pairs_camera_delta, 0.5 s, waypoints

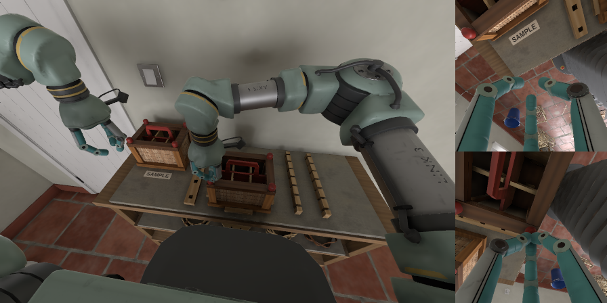R -53 73 459, 0 70 72, -30 68 -67, 0, tips 0 -7 147, 6 4 147, -7 4 147. L -333 -14 436, 0 70 72, 99 9 -9, 26, tips 0 21 147, 18 -11 147, -18 -10 147. Base. Camera 568, 0 -70 -72

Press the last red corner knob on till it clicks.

R: position x=+0 y=+6 z=+7 rotation rx=-0.2 ry=+0.1 rz=-0.1 grip=+49 thumb thumb_x=+0 thumb_y=+33 thumb_z=-25 index index_x=-38 index_y=-22 index_z=-40 middle middle_x=+37 middle_y=-20 middle_z=-37 | L: position x=+0 y=+0 z=+1 rotation rx=-0.1 ry=+0.0 rz=+0.0 grip=+1 thumb thumb_x=+0 thumb_y=+0 thumb_z=+0 index index_x=+0 index_y=+0 index_z=+0 middle middle_x=+0 middle_y=+0 middle_z=+0 | base forward=+0 left=+0 turn_left=+0.0
